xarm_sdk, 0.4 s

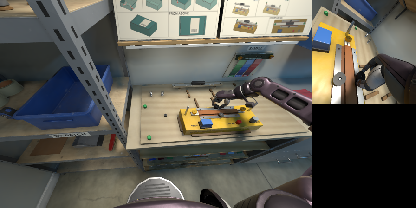R 478 -371 104, 0 0 -100, 64 77 0, 11, tips 12 22 104, 14 54 105, 6 38 58, -9 35 52, -18 34 47. Base. Camera 129 -9 546, 66 -4 -75, -7 -100 0
arm.set_servo_cartesian([478.5, -370.8, 103.7, -180.0, 0.2, 140.3])
arm.set_gripper_position(120)
arm.move_thumb(12.2, 22.3, 104.1)
arm.move_index(14.1, 54.3, 105.3)
arm.move_middle(5.7, 38.1, 57.6)
arm.move_ring(-8.6, 34.8, 52.2)
arm.move_little(-17.9, 34.5, 47.5)
base.move(0.0, 0.0, 0.0)

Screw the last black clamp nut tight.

arm.set_servo_cartesian([478.3, -371.0, 104.2, -180.0, 0.2, 140.3])
arm.set_gripper_position(195)
arm.move_thumb(13.4, 17.6, 104.1)
arm.move_index(14.1, 59.1, 105.4)
arm.move_middle(5.7, 38.1, 57.7)
arm.move_ring(-8.7, 34.8, 51.7)
arm.move_little(-17.5, 34.5, 47.7)
